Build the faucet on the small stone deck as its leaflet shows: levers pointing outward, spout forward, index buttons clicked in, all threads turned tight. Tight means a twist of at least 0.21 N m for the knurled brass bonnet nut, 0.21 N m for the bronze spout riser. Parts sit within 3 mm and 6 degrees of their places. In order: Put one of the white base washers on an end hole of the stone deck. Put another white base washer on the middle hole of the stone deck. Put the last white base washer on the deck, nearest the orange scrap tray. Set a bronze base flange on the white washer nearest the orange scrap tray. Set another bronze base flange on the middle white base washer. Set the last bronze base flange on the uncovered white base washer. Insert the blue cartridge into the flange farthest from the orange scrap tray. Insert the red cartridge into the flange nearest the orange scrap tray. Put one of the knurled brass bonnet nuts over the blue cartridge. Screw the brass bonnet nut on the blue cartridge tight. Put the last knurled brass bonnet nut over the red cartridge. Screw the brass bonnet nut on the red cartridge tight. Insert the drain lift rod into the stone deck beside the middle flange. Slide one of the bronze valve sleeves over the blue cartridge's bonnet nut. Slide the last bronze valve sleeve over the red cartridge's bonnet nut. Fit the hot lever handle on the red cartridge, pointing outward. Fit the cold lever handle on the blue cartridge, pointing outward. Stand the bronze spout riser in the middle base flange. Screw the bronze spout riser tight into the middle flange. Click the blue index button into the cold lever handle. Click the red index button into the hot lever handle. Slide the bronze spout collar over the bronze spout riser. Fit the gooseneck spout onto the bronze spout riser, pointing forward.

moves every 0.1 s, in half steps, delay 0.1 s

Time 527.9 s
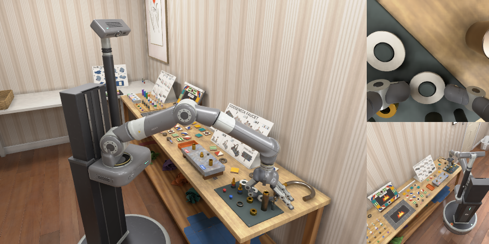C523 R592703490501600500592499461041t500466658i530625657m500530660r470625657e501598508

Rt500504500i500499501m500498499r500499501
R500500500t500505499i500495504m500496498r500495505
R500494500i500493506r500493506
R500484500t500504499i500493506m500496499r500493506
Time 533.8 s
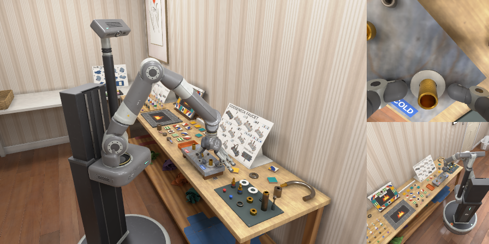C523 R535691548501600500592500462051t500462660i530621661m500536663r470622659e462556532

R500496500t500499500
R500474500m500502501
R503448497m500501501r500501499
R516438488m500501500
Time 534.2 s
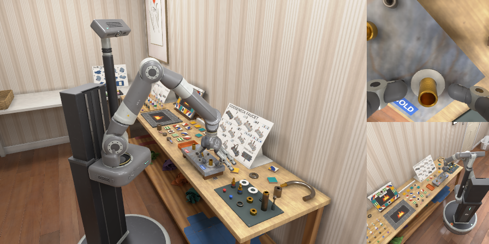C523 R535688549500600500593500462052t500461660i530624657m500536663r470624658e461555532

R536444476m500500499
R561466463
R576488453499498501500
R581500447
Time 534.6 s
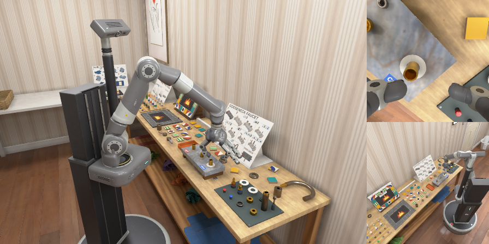C523 R543677544501600500593499462053t500461661i530625657m500537663r470624657e460554530

R581504447500498500500
R580516448500496497500
R575532450
R570548456
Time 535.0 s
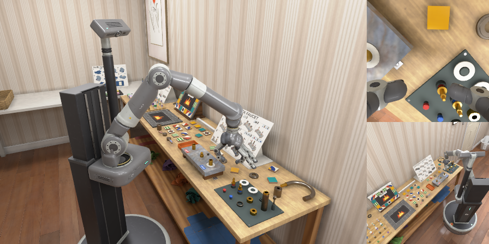C523 R561678532500600500593500464053t500461661i530625657m500537663r470624657e474563526

R563556460499498499500
R550552469
R533540479
R516520488
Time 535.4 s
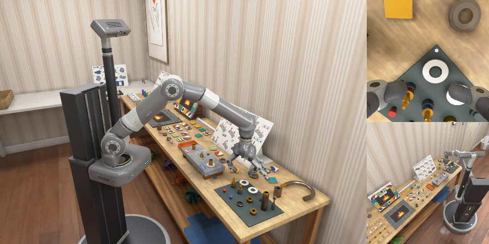C523 R575689523499600499594500465053t500461661i530625657m500537663r470624657e487575523

hold
hold
R500500503501500499500
hold
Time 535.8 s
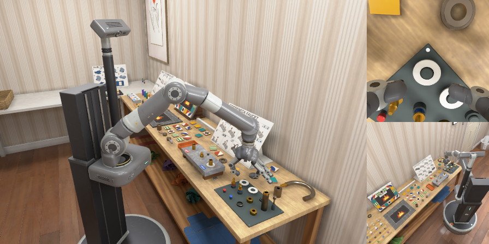C523 R577692521500600499594499465053t500461661i530625657m500537663r470624657e489577523

hold
R499510501
R500522500
R500538500e512516508
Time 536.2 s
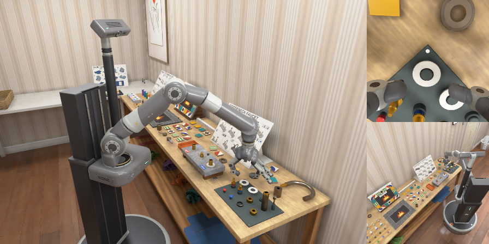C523 R577693522501600500594499465053t500461661i530625657m500537663r470624657e489577522

R500544500
R499538501
R500526497
R501512499
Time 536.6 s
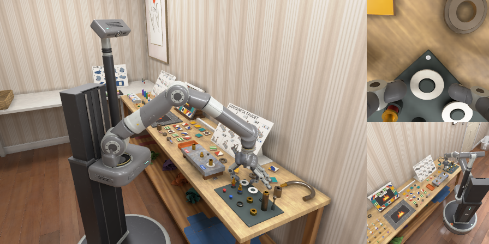C523 R577701522500600500594500465053t500461661i530625657m500537663r470624657e492581523

R500504500
hold
hold
Rt500505497m500495497
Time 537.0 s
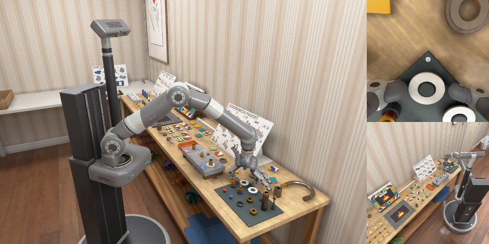C523 R577703522501600500594499465053t500461661i530625657m500537663r470624657e492582523

Rm500494497
Rt500505498m500495498
Rm500495499
Rm500495500
Rt500501500m500495500
Rt500504500m500499500
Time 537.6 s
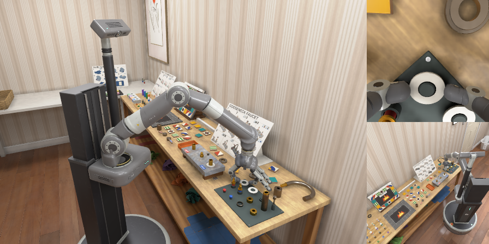C523 R577703522501600500594499465041t500466658i530625657m500530660r470624657e492582523

Rt500507499i500497503m500496498r500497503
R500500500i500494505r500493506
R500494500i500493506r500493506
R499484501t500503499i500492506r500494505
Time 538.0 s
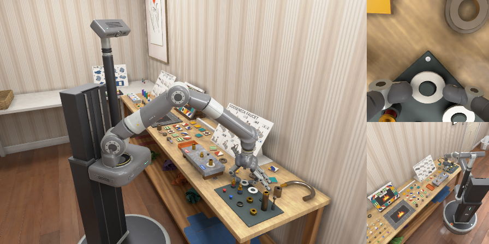C523 R577703522501600500594499465037t500469658i530623659m500529660r470622659e492582523

R495466506500496500500i500492506r500494504
R486450512500490500500i500493505
R467440530500478500500r500496503
R451434548500468500500r500497502
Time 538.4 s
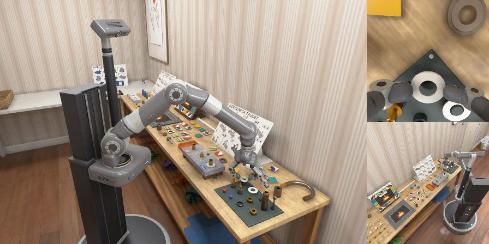C523 R576696523501600500595499469037t500469658i530613666m500529660r470614665e489578524

R442434558500462500500
R438440560499458501500
R435454563500456503500
R429466566500454503500
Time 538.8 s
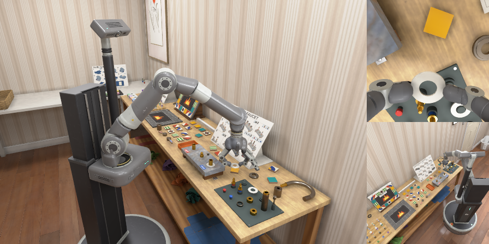C523 R563682535502600500600498496037t500469658i530611667m500529660r470611668e476565526

R425482570499452501500
R426492573499450501500
R426498573500450503500
R424500572501452501500
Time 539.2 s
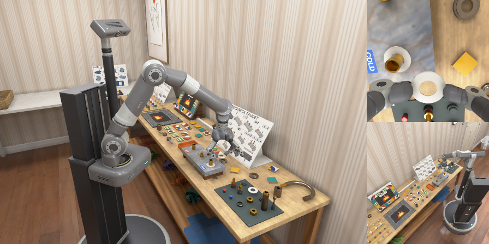C523 R547677550501600500594499533037t500469658i530611667m500529660r470611668e465557528

R424500572501452501500
R427500569501452501500
R439500558501460501500
R454500542499470501500
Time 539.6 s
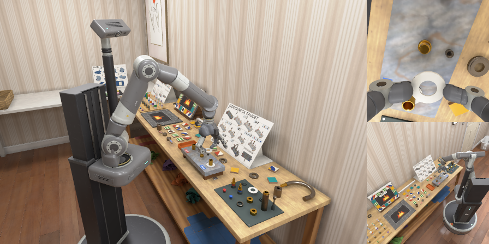C523 R531677566501600501575499566037t500469658i530611667m500529660r470611668e456553530

R476500521499484501500
R492500509
hold
hold
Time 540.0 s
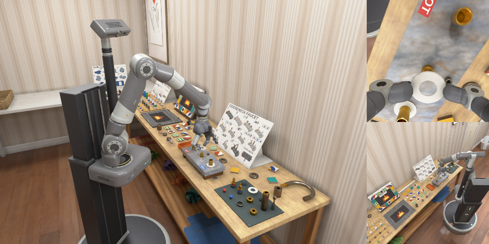C523 R524677572501600500565499576037t500469658i530611667m500529660r470611668e453551532

R501514499
R500526497
R499526499
R500522500
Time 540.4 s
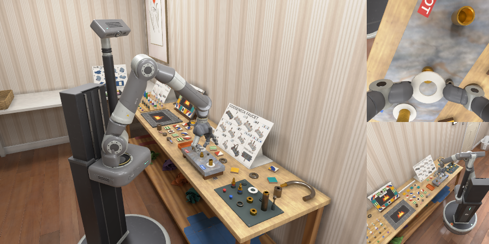C523 R524680572500600500565500576037t500469658i530611667m500529660r470611668e455552532

R500526500
R500532500
R499534499
R500532500500500500500
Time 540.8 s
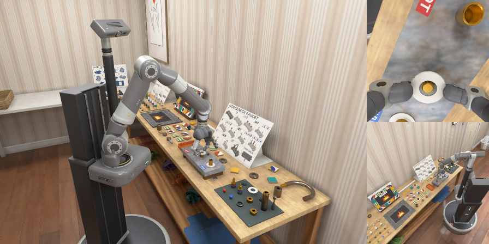C523 R524686572500600500565500576037t500469658i530611667m500529660r470611668e459554533

R500520500
R500506500
hold
hold
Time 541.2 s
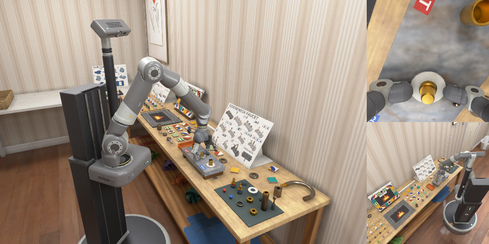C523 R524691572500600500565500576037t500469658i530611667m500529660r470611668e461556533

Rm500497499
Rt500501500m500499500
Rt500499500m500501500
Rt500497500m500502500
Rt500496500m500504500
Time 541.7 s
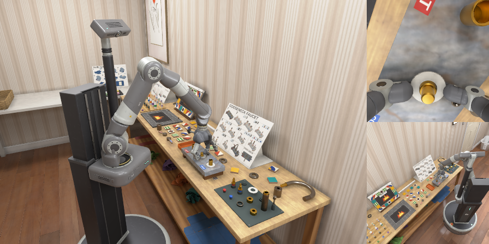C523 R524691572500600500565500576038t500469658i530611667m500530660r470611668e461556533

Rt500494501i500502499m500506502r500502499
Rt500494503i500507495m500505503r500508495
Ri500510493r500510493
Ri500509493r500509493
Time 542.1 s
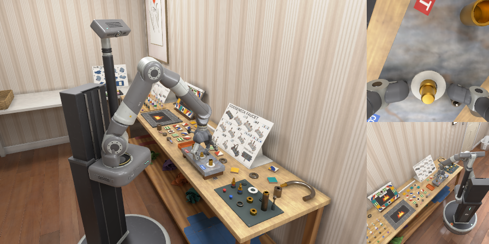C523 R524691572500600500565500576049t500463660i530615665m500535662r470616664e461556533

Ri500507494r500506495
R500494500r500504496
R500468500t500499500
R503440497r500502498
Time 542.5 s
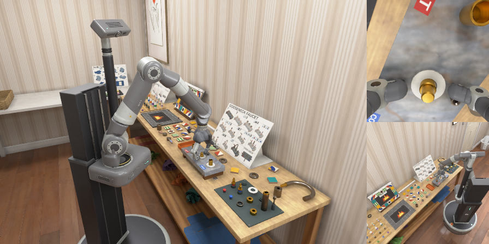C523 R524689572500600500565500576051t500462661i530623658m500536663r470622659e461555533

R519428479500502500500i500501499
R536430460500504500500r500503497
R554444441500506503500r500505496
R565458429500508503500
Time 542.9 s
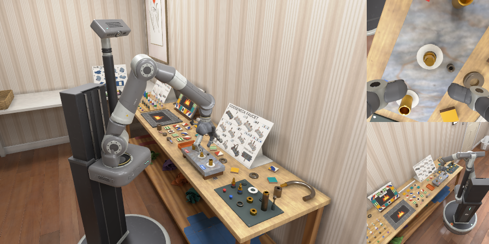C523 R530674566501600500567499574052t500461661i530624657m500536663r470621660e454552530

R570472423500510500500r500504496
R571476422499510499500r500501499
R570482420500510500500
R573492420500508500500
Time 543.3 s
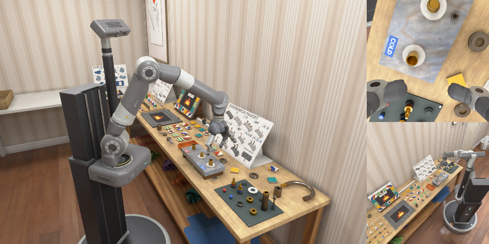C523 R545667549500600500572500570052t500461661i530625657m500536663r470625657e459554525

R573502420499508499500
R571508422499510499500
R570520423501510499500
R569534425501508499500
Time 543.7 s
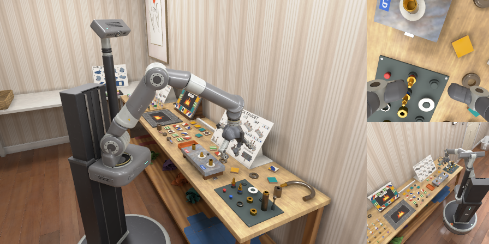C523 R561668531500600500577500564052t500461661i530625657m500536663r470625657e469560520

R565548429499508499500
R561558433499508499500
R557568438500506497500
R552570442500506497500
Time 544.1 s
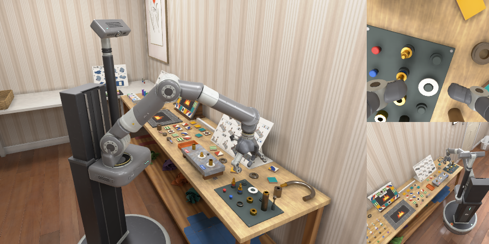C523 R575680516499600501580500560052t500461661i530625657m500536663r470625657e483571514

R543560453500506497500
R534546466500504497500
R516524482
R504508496
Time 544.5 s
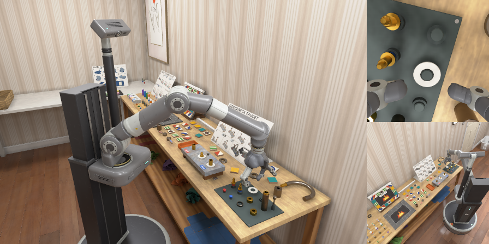C523 R584692506500600501582500557052t500461661i530625657m500536663r470625657e493584510

hold
hold
R500510500
R499522501
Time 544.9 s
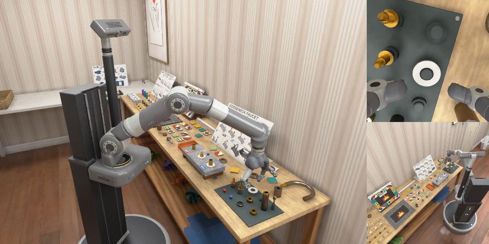C523 R584692506501600501582499557052t500461661i530625657m500536663r470625657e493584509

R499538501
R500546500
R500540500
R500526500
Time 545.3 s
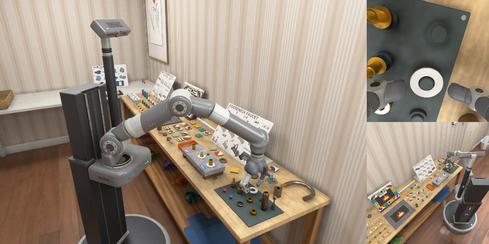C523 R584701506501600501582499557052t500461661i530625657m500536663r470625657e495587509

R500512500
hold
hold
Rt500505497m500496497
Rm500495497
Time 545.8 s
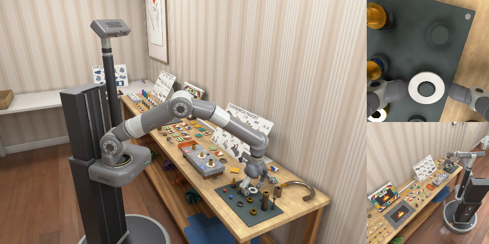C523 R584703506501600501582499557052t500461661i530625657m500536663r470625657e496589509

hold
Rm500496499
Rm500495500
Rt500501500m500495500
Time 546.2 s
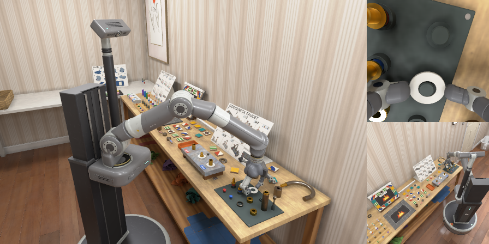C523 R584703506501600501582499557042t500466658i530625657m500531660r470625657e496589509

Rm500500501
Rt500505499i500498502m500497498r500498502
Rt500506499i500494505m500496498r500495505
R500492500i500493506r500494505
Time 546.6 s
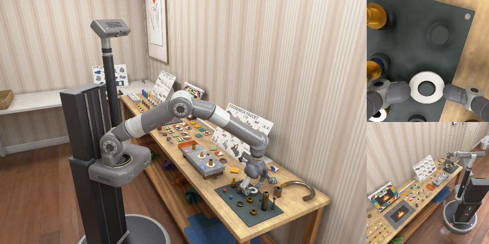C523 R584703506501600501582499557039t500467658i530624658m500529660r470624657e496589509

R500484500i500492506r500495504
R500464500i500492506r500496503
R499444501i500493505r500495504
R491424510r500494504
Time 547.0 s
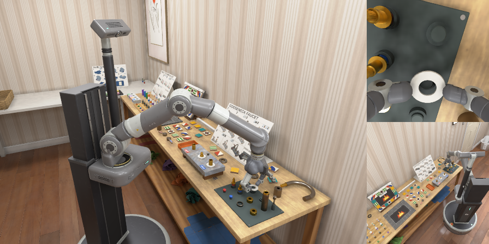C523 R584697506501600501582499557037t500469658i530614665m500529660r470618663e495587509

R481412524
R465420544
R450442560499502501500i500499501r500498501
R441468574
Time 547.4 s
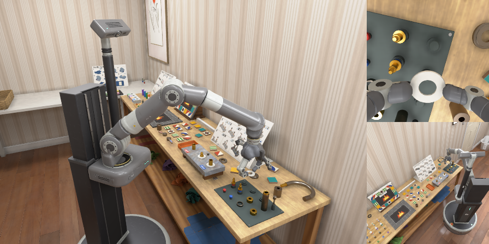C523 R579680513501600501582498557037t500469658i530611667m500529660r470612667e487576512

R436488579
R433498582501502501500
R436500582
R436500582
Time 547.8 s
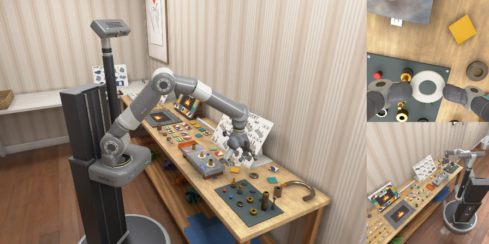C523 R564677531501600501583498555037t500469658i530611668m500529660r470611667e476565519

R435500584500502503500
R433500582
R434500581
R434498581500502500500
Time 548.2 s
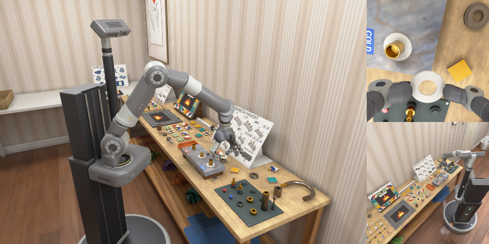C523 R550677549501600500584499554037t500469658i530611668m500529660r470611667e468559526

R434498581
R434500581
R436500582
R436500582501502501500
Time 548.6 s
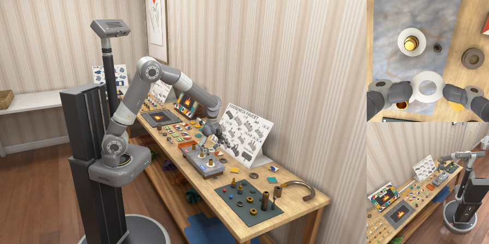C523 R535677568501600500585499553037t500469658i530611668m500529660r470611667e460555531

R434500581
R434498581
R437498581500500500500
R447500568
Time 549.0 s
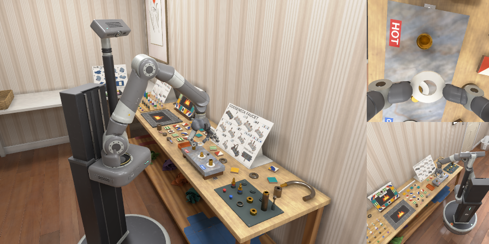C523 R521677586501600501585499553037t500469658i530611668m500529660r470611667e454553537

R461500549500502500500
R480500525
R493500507501500501500
hold
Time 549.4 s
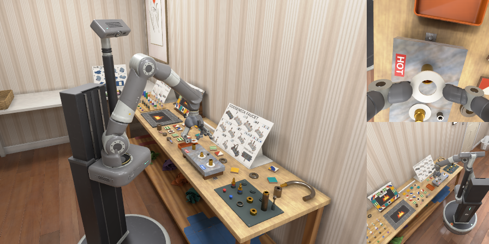C523 R514677595501600500586499552037t500469658i530611668m500529660r470611667e452552540

hold
R500512500
R500524500
R501526499e510506512
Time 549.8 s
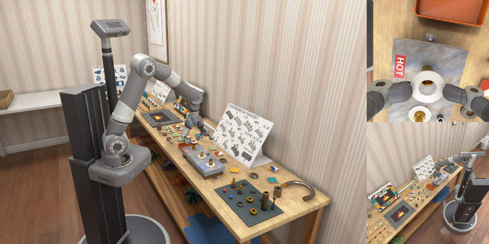C523 R514679595501600501585499552037t500469658i530611668m500529660r470611667e453553540

R500524500
R499526499
R499530499
R500534500
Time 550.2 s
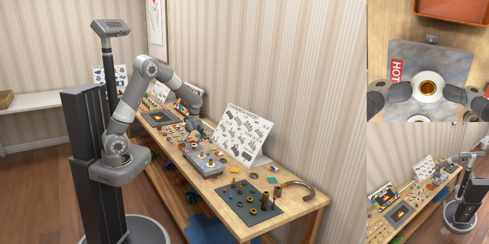C523 R514685595501600500585499552037t500469658i530611668m500529660r470611667e455554543

R500534500
R500522500
hold
hold
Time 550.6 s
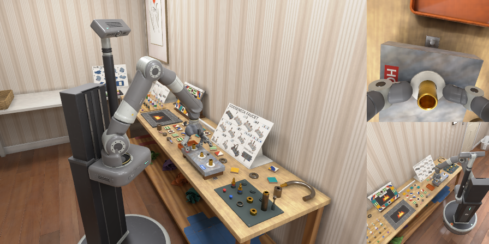C523 R514691595500600500585499552037t500469658i530611668m500529660r470611667e459556544

hold
Rm500497499
Rt500501500m500499500
Rt500499500m500501500
Rt500497500m500502500
Rt500496500m500504500
Rt500494502i500503498m500507503r500503498
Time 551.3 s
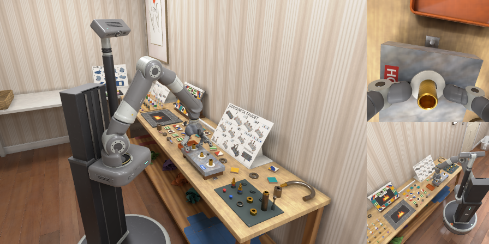C523 R514691595501600501585499552040t500467658i530611668m500530660r470611667e459556544

Ri500508494r500508494
Rt500496502i500511492r500510493
Rt500498502i500510492r500509493
Rr500507495
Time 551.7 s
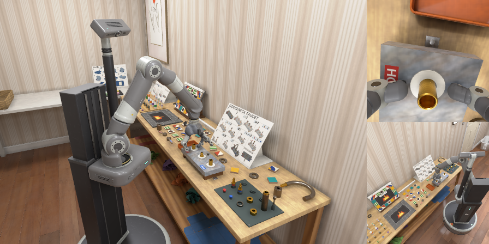C523 R514691595501600501585499552050t500462660i530619662m500536663r470619662e459556544

R500494500i500504497
R500470500t500500499r500503498
R504446498500496500500t500499500i500501499
R521438492501476499500i500501499
